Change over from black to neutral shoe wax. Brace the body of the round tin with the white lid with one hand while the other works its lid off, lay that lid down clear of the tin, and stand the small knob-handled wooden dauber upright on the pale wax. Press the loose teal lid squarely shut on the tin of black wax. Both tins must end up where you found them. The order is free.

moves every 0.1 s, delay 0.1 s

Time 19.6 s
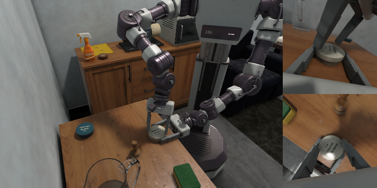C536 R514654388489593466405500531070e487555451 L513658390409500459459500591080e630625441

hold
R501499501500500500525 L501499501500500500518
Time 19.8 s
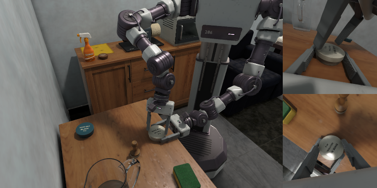C536 R514654388489593466405500531070e487555451 L513658390409500459459500591079e630625441

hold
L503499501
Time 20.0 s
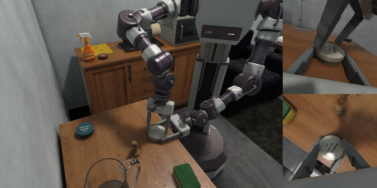C536 R514654388489593466405500531070e487555451 L513658390409500459459500591081e630625441

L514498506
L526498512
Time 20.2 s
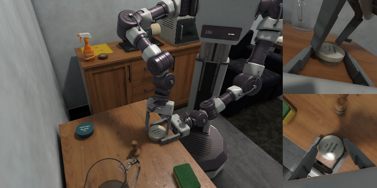C536 R514654388489593466405500531085e487555451 L513658390409500459459500591096e630625441

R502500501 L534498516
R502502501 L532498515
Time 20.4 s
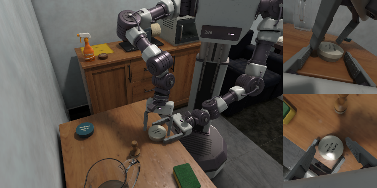C536 R514654388489593466405500531095e487555451 L518657392409501459459500591097e636627442

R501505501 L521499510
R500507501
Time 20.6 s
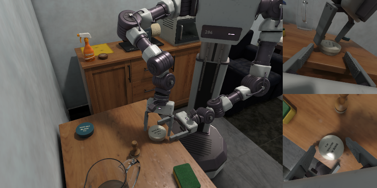C536 R515654388489593466405500531095e487555451 L524657395409501459459500591097e644628443

hold
hold
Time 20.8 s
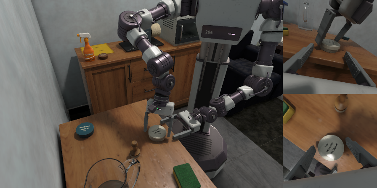C536 R515656388489593466405500531095e487556451 L526657396409500459459500591097e646629444

hold
R502499501500500500475 L502498501
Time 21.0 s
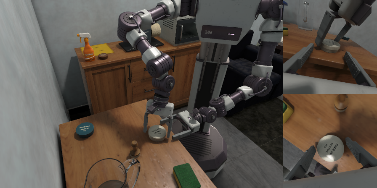C536 R514656388489593466405500531095e487556451 L526657396409500459459500591097e646629444

hold
hold
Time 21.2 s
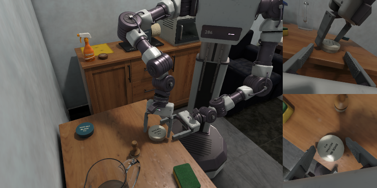C536 R514656388489593466405500531093e487556451 L526657396409500459459500591097e646629444

hold
hold
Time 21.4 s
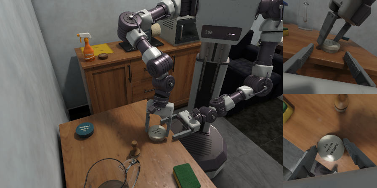C536 R515656388489593466405500531080e487556451 L526657396409500459459500591097e646629444

hold
hold
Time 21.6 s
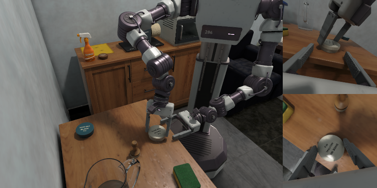C536 R515656388489593466405500531079e487556451 L526657396409500459459500591097e646629444

hold
R501498501 L499499500
